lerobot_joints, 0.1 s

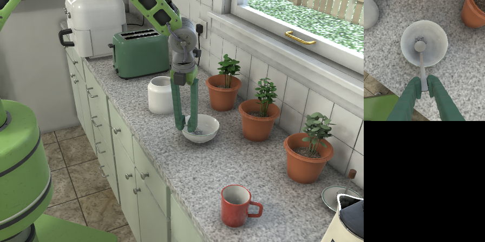R joints 58 39 101 12 36 -67, 418 -485 127, 15 0 -99, -1 -100 0, 13. Torso joints 108. Camera -518 -779 768, 80 26 -54, 32 -95 1
{"j1.pos": 58.2, "j2.pos": 38.9, "j3.pos": 101.2, "j4.pos": 12.4, "j5.pos": 35.9, "j6.pos": -67.2, "grip.pos": 9, "t1.pos": 108.0}

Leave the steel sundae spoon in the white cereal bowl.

{"j1.pos": 60.7, "j2.pos": 40.5, "j3.pos": 102.3, "j4.pos": 21.5, "j5.pos": 32.4, "j6.pos": -77.7, "grip.pos": 0, "t1.pos": 108.0}
